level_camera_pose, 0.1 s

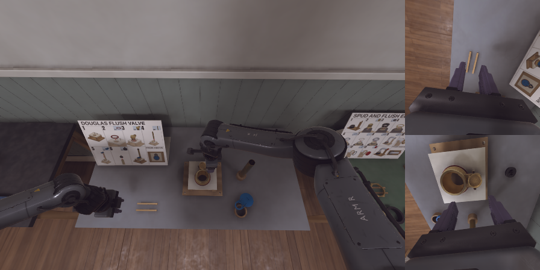R 35 772 254, 0 100 1, -8 -1 100, 68. L -363 772 63, 0 100 0, 0 0 100, 32. Base. Head 0 62. Camera 961, 0 88 47, 100 0 0
R509693314500600501492499600068 L409693266500600500500500600032 B500500500 E500500

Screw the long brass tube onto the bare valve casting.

R519685313500600500481500598068
